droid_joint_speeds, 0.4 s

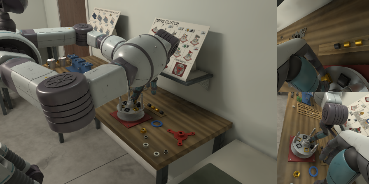R joints 3 93 26 110 119 -68 -43, 559 -453 277, 0 0 -100, 49 87 0, 54, tips 22 20 153, 34 95 155, 9 95 154. L joints 111 -1 -100 83 76 -101 112, 646 -198 90, -34 6 -94, -79 -56 25, 6, tips 21 -39 153, 24 -76 154, 9 -56 78. Torso joints 491. Base. Camera -63 -1185 702, 54 73 -42, 80 -60 0

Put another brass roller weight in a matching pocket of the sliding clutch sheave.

[0.00, 0.00, 0.00, 0.00, 0.00, 0.00, 0.00, 0.54, 0.000, 0.000, 0.000, 0.000, 0.000, 0.000, 0.000, 0.000, 0.000, 0.12, 0.00, 0.11, -0.07, 0.06, -0.10, -0.13, 0.94, 0.001, 0.006, 0.000, 0.000, -0.003, 0.000, 0.000, 0.005, 0.017, 0.000, 0.000, 0.000, 0.000]
